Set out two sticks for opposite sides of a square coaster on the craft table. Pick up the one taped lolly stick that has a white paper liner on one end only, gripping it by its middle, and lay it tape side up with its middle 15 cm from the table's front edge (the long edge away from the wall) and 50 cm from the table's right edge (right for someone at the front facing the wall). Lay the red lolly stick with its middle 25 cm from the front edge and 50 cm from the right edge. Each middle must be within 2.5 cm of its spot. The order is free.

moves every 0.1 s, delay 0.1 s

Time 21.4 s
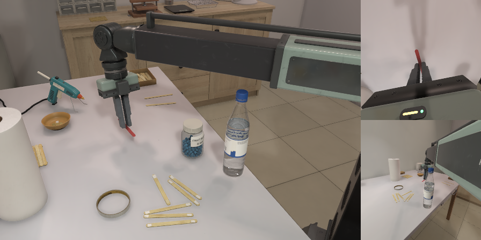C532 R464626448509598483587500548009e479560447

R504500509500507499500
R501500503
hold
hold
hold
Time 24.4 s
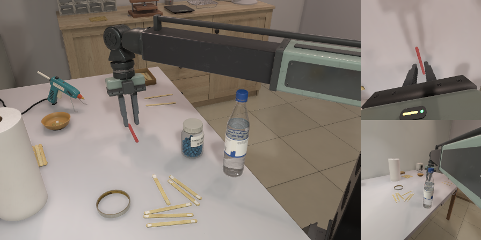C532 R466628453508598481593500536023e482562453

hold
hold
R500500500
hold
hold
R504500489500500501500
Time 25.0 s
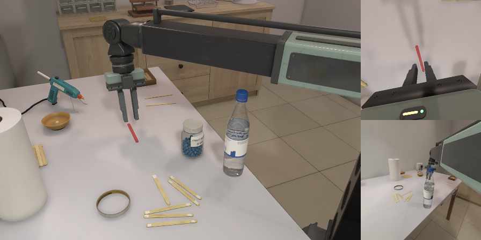C532 R466625453508598481593499536023e482559453

R509501477502500501500
R515501464503499501500
R519502455504499502500
R521502451504499502500
R521501450504499502500
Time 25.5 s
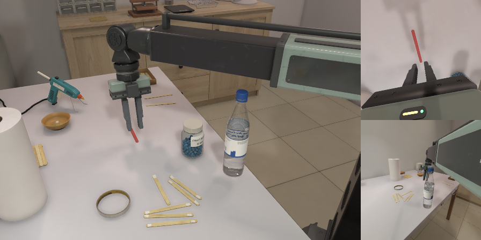C532 R471625439506599485593500537023e489559438

R520501450504499502500
R521501450504500502500
R521501451504500502500
R521500451503499501500
R521500450503499501500
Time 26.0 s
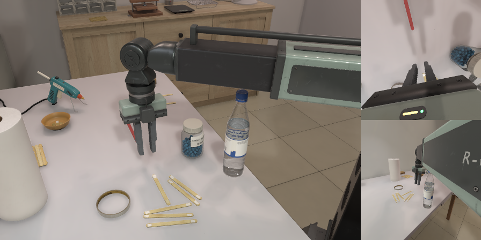C532 R482626412502600494592500538023e504559408

R520500453504499502500
R515500463
R510500476501500501500
R505500488
hold
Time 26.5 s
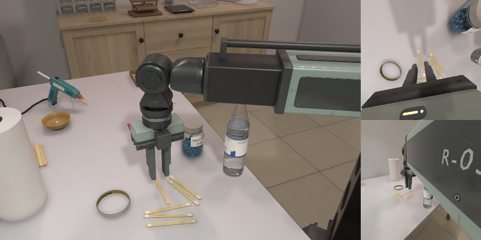C532 R491626391499600500592501539023e516559387

hold
hold
hold
hold
R500502500
R500509500e499509499
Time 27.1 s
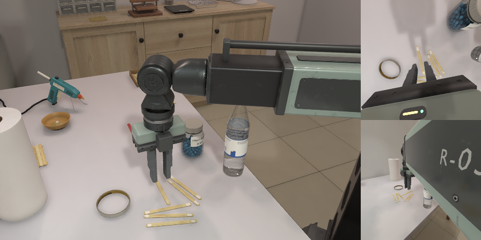C532 R491626390499600499592501539023e516559386

R500517500e499517499
R500521500e499521499
R500518500e499518500
R500511500e499511500
hold
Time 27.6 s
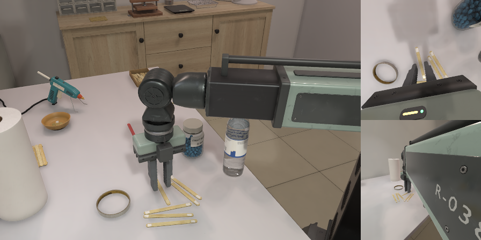C532 R491634390499600499592501539023e516567386

hold
hold
R500501500
R500503500
R500504500
hold
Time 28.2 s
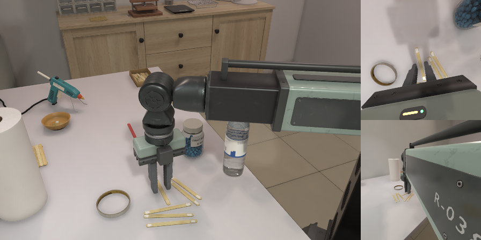C532 R491636390499600499592501539023e516569386

hold
hold
R500500500500500500478
hold
hold
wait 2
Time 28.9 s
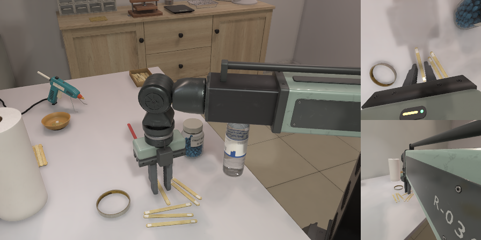C532 R491636390500600500592500539022e516569386

hold
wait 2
R500499500
R500493500e499493500
R500485500e499485500
R500478500e499480500
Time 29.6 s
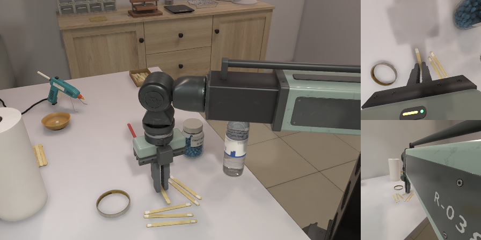C532 R492634390500600499592501539009e516568386

R500478500e499478500
R500482500e499482500
R500491500
hold
hold
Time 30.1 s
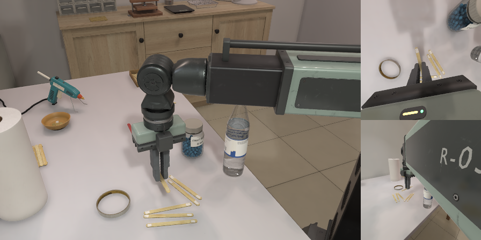C532 R492626390500600499592501539009e516559386

hold
hold
R499500512
R498500526
R498500541
R498500551501501500500
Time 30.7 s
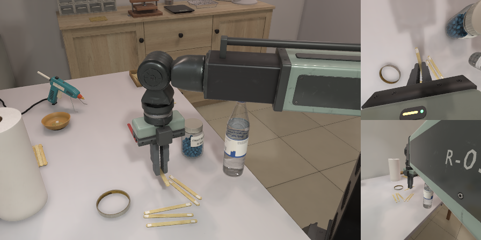C532 R491626397500600499592501539009e516559390

R498500556
R497500556
R497500556501501500500
R497500556
R498500556
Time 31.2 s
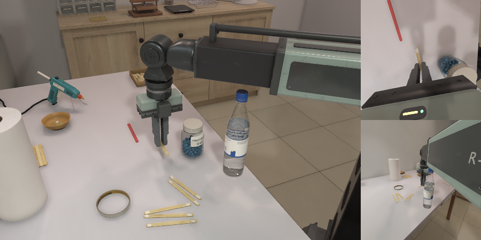C532 R490626427500600499593501538009e513559415

R498500556
R497500556501501500500
R497500553
R498500542
R499500527
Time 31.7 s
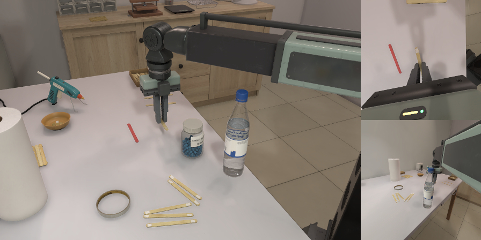C532 R489626456500600499593500537009e511559441

R499500513
hold
hold
hold
hold
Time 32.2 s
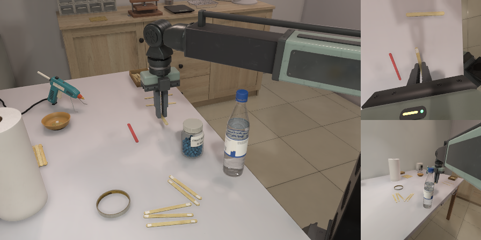C532 R489626461500600500593500537009e510559448

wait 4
R500502499
R500509500e499509499
R500517500e499517500
R500521500e499521500
R500520500e499520500
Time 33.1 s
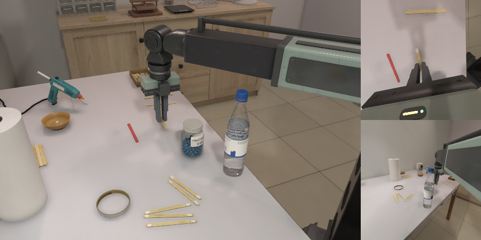C532 R489631461500600500593500537009e510563447

R500515500e499515500
hold
hold
hold
hold
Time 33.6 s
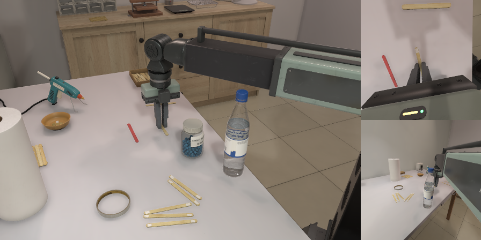C532 R489636461500600500593500537009e510569447

hold
R500500500500500499532
hold
hold
hold
hold
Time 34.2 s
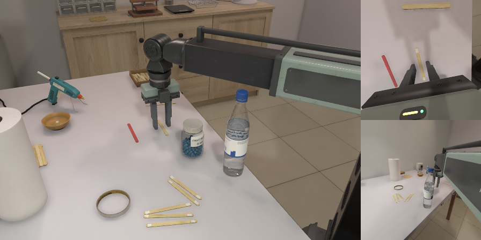C532 R489636461501600500593499537041e509569447

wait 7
R500499500
R500494500e501494500
R500487500e501487500
R500479500e501481500
R500473500e501478500
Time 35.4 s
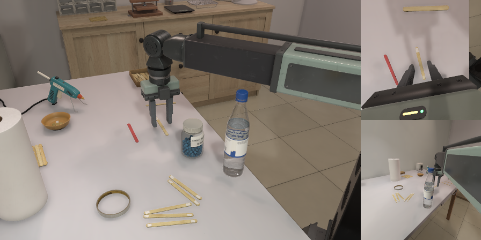C532 R489633461501600500593499537041e509567447

R500470500e501477500
R500471500e501478500
R500471500e501478500
R500471500e501478500
R500471500e501478500
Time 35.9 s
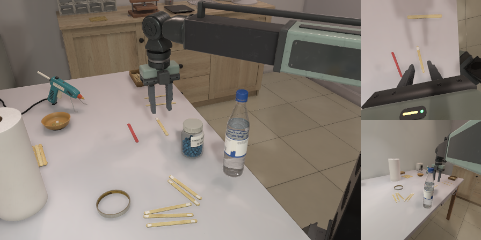C532 R489620461501600500593499537041e509554447

R500474500e501478500
R500481500e501481500
hold
hold
hold
